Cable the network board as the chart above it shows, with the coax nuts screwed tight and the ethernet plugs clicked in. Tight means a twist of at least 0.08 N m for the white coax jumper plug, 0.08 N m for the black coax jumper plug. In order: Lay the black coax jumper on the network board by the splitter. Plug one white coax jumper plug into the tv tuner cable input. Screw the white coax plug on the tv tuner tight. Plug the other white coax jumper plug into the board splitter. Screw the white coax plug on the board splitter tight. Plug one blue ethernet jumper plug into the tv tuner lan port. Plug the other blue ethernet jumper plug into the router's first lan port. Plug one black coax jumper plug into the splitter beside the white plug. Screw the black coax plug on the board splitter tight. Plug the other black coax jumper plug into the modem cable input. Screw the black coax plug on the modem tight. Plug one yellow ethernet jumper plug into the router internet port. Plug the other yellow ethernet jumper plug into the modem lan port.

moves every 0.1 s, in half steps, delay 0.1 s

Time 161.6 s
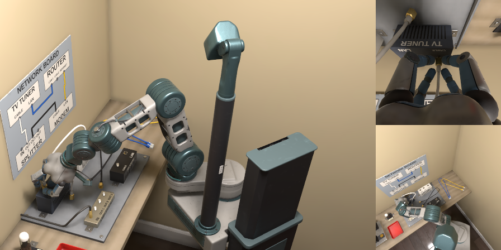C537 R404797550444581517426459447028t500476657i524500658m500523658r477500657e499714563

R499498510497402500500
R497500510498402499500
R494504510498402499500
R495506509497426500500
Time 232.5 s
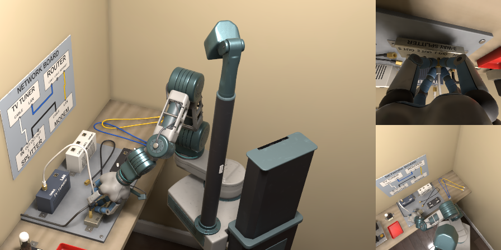C537 R446812543443581509432459439012t500484656i516500657m500515656r486500656e514714580

R499498492500562500500
R501498496500524503500
R503498497
hold
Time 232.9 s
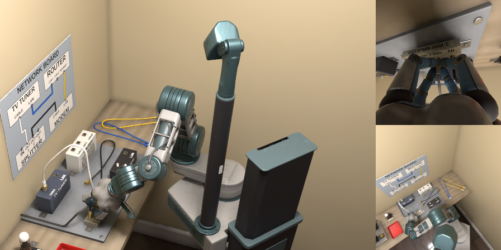C537 R446812543453581534412459476012t500484656i516500657m500515656r486500656e508719564

Rt500510495i483500491m500485492r515500492
R503498497498498499500t500504498i494500497m500495497r505500497
R501498498498494499500t500499500i501500500m500501500r499500500
R503496500500484500500t500497500i503500500m500503500r497500500
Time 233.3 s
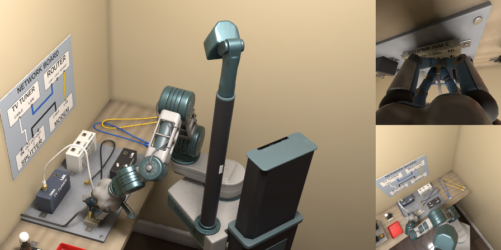C537 R446812543452581534412458476012t500484656i516500657m500515656r486500656e509719564

R503496500500470500500t500496500i504500500m500504500r496500500
R502494504500442500500m500503500
R501494508500418500500t500499500
R504496511500406500500m500502500r499500500
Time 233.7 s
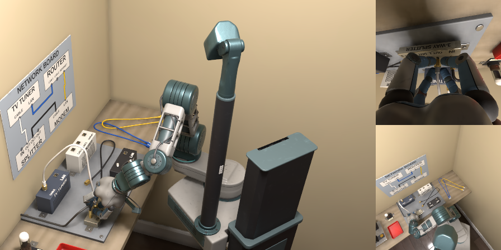C537 R446811542445581521421459455021t500479657i520500657m500519657r481500657e512716573

R502500510500404497500
R501504506500402497500r499500500
R496506507500410500500m500503501r499500500
R496504507499444502500m500501500
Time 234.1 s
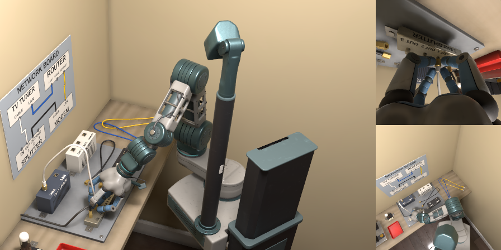C537 R447811543445582481469459414021t500479656i521500657m500520656r480500657e519712595

hold
R500500500t500499500
Ri501500500r499500500
Rt500503501i496500500m500498501r503500501
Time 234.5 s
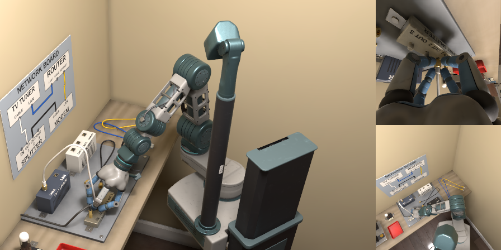C537 R446812543451581468491459409022t500479656i521500657m500521656r480500657e520712600

Rt500503501
R500500500500504500500t500503501m500497501r504500501
R500500500500506500500t500499500i496500500m500496500r505500500
R501500498500510500500i496500500m500495500
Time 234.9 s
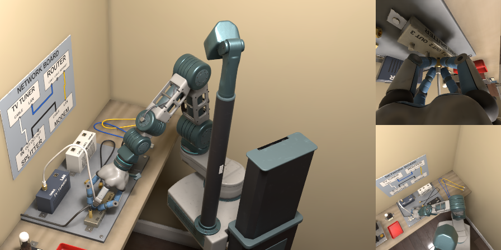C537 R446812544451581468490459410018t500482658i518500657m500519657r482500658e520712600

R501502496500522500500t500502499i499500499m500499499r502500499
R501502496501534498500t500512495i486500492m500487493r515500492
R502502494501554498500t500520489i473500482m500474483r528500481
R502500491500574500500t500525485i466500475m500467476r536500473
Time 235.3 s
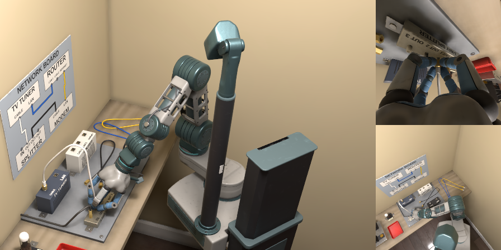C537 R446812544447581477476459412014t500482657i516500657m500515656r484500658e519712597

R502500491500582500500i467500476
R501500493499578502500i468500477
R500500497499552502500i470500480r535500474
Rt500521487i471500480m500470478r536500473
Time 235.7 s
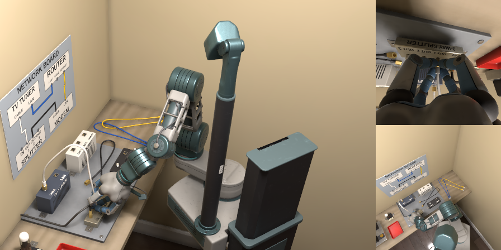C537 R447812543442581507434459437009t500485656i513500655m500513655r484500657e514714581

hold
hold
Rt500510494i484500491m500483490r520500488
Rt500500501i500500501m500499500r499500500
Rt500498500i502500500m500502500r498500500
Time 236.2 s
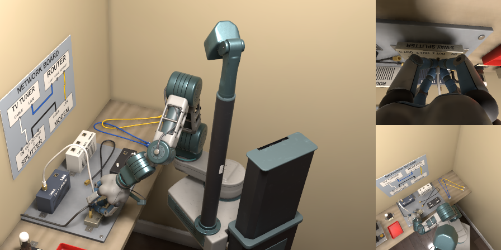C537 R447811543443581512429459442009t500486655i513500655m500514656r484500658e514714578

R497502500t500496500i504500500m500504500r496500500
Rt500496499m500503499
R497502500500502500500t500497500
Rt500499500i502500500m500503500
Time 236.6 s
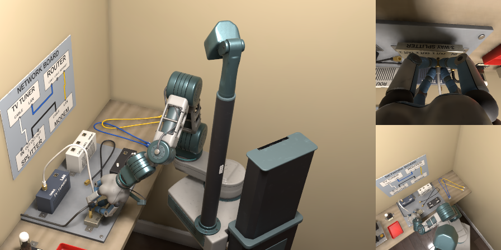C537 R447811543443581512429458443015t500482655i517500655m500516656r481500658e514714578

hold
Rm500503501
hold
hold
hold
Rt500501500i499500500
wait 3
R501498498
R501494498
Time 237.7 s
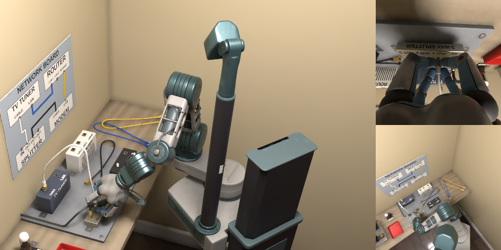C537 R447812543443581512428458444017t500482655i518500655m500518655r480500658e513714578

R505490497
R510484498i499500500
R514476499
R518466497t500499500r498500500
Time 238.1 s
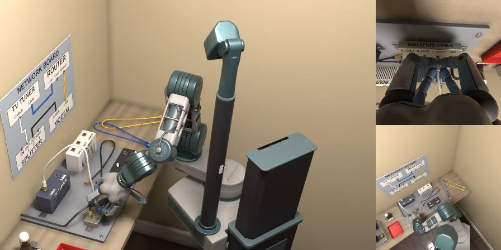C537 R448809542443581512429459444018t500482655i517500655m500520656r479500658e514714579

R519464495t500498501i501500501
R517468496t500497502i503500502m500501501
R513478497t500497502i504500502m500502501
R506490499i504500501m500502501
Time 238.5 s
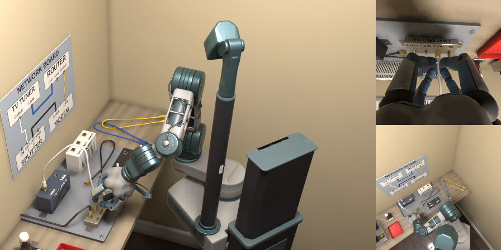C537 R452802542443581512429458444021t500480657i519500656m500520656r478500658e517712583

hold
R500500500t500499500
hold
Rt500499500
hold
R507498511t500502499i498500499m500498499r504500498
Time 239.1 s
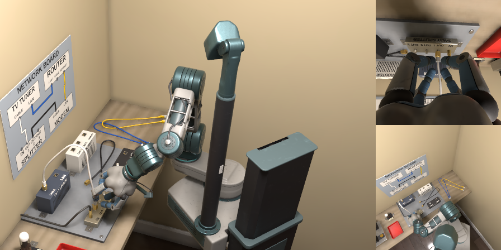C537 R452801541443581513428459444025t500478657i522500657m500522657r478500658e517712583

R521494531t500505498i493500497m500493497r509500496
R532492558499502494500t500502499i498500499m500498499r504500498
R535492583497504485500t500504498i494500497m500494497r507500497
R532494599496508476500t500506497i490500495m500490495r510500495
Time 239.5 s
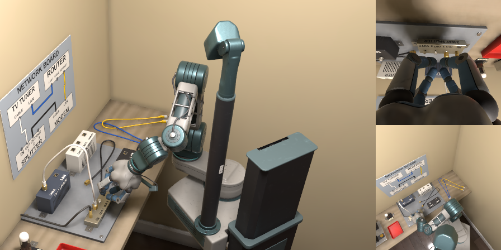C537 R456800548444582513428459444018t500481656i518500655m500518655r483500655e519711591

R528496607497510469500t500506497
R523498607497510466500i493500497m500493497r506500497
R517498611497510463500t500493504i509500505m500509505r489500505
R514498611495510462500
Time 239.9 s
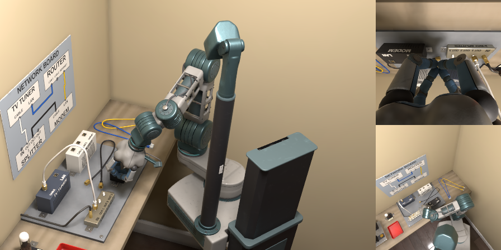C537 R463800573466593513416476450007t500486653i511500652m500512653r490500652e528710609

R513498610494510464500
R512498611493510465500r496500502
R512498611491508467500i502500501
R512500611488506467500
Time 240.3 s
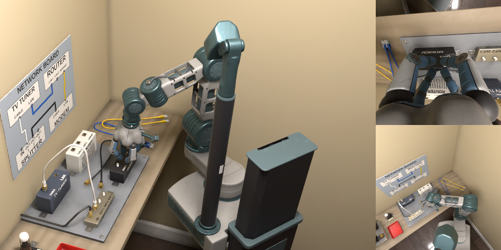C537 R467799596492599509410497457022t500479657i520500657m500520657r479500657e535710613

R512500611486504467500
R513504612486504467500
R514508611484504469500
R516514609482504469500
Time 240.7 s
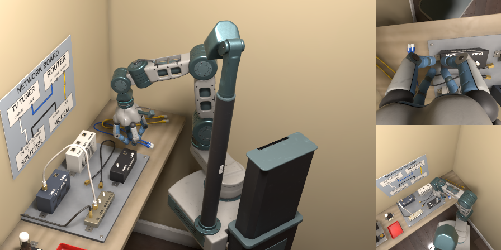C537 R470800620517599498410515459023t500479657i521500657m500521657r479500658e529711616

R517522608481506466500
R520536592480506462500
R517554564481504461500
R513558534485502464500
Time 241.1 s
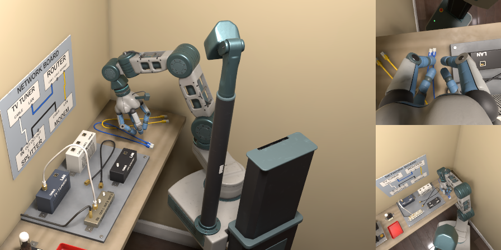C537 R475805641541589482414531459023t500479657i521500657m500521657r479500658e513718627

R507548511492500475500
R504532498496500486500
R503516497499500494500
hold
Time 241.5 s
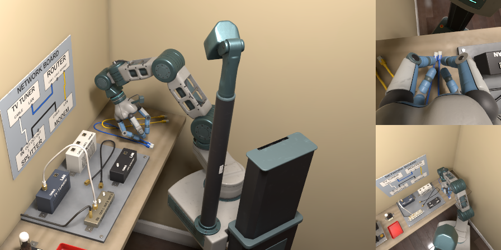C537 R477814643555580476420542457023t500479657i521500657m500521657r479500658e500728634

hold
R498500499
hold
hold
hold
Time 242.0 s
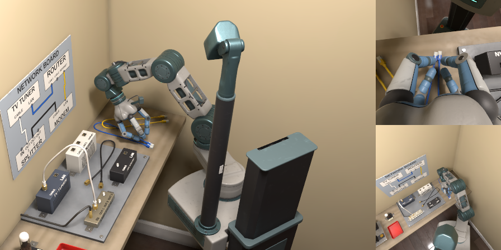C537 R477814643555580477420542457023t500479657i521500657m500521657r479500658e500728634

R509510486500506500500t500502499i497500499m500497499r504500499
R519522474498512499500t500507497i489500495m500489495r511500495
R518524476t500503499i495500498m500495498r505500498
R512520489500504500500t500507497i489500495m500489495r510500495
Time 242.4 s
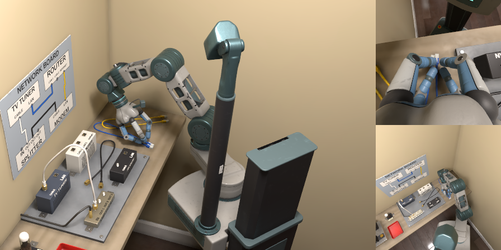C537 R479817640555579473419543461013t500483656i515500655m500515655r485500655e499726634

R507514498t500496502i505500503m500505503r495500503
R503510500t500501500i498500500m500498500r502500500
R500508497t500496502i507500503m500506503r494500503
R497506495r495500502
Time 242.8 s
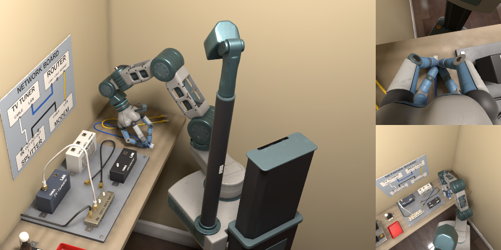C537 R480820639554580473418543461012t500483656i514500655m500514655r487500655e499726634

R498506490r493500503
R501506490i502500501r492500504
R506504490r491500504
R517504488r490500504
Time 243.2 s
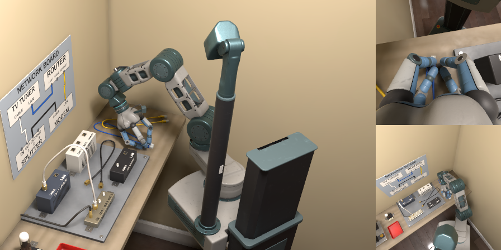C537 R480821638554580473418543462018t500481657i519500657m500518657r486500655e498726633

R542504478r489500504
R564504470r489500505
R573504465r488500505
R573506465r488500506
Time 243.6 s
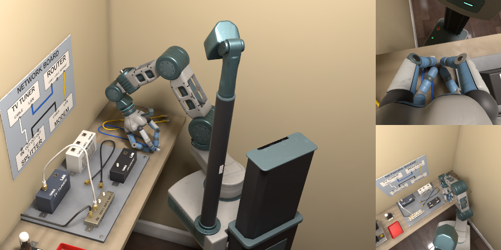C537 R489821633554580474418543462018t500481657i519500657m500518657r485500655e504722631

R575506463r487500506
R573506465
R556508474r485500507
R534510484r485500507
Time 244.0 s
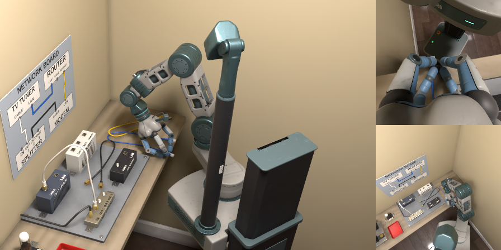C537 R503821626554580474418542462018t500481657i519500657m500518657r484500656e514717627

R523510491r484500507
R521512494
R519510493r487500504
R520510491
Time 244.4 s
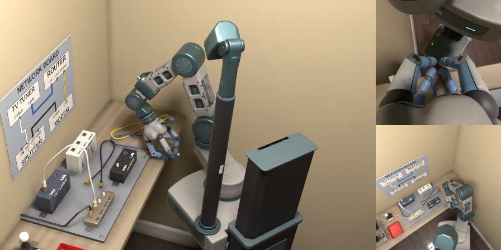C537 R507822624554580474418543462018t500481657i519500657m500518657r479500659e517716627

R525512489r490500503
R527516489r492500502
R525516489r494500502
R520510491r496500501
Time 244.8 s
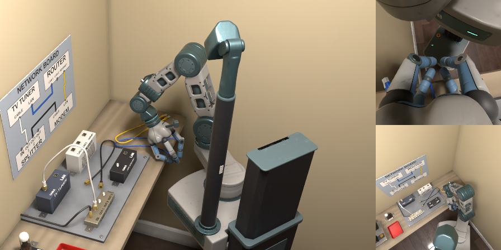C537 R512824621554580474418543462018t500481657i519500657m500518657r474500660e519715626

R514506493r499500500
Rr502500499
Rr504500498
Rr505500498
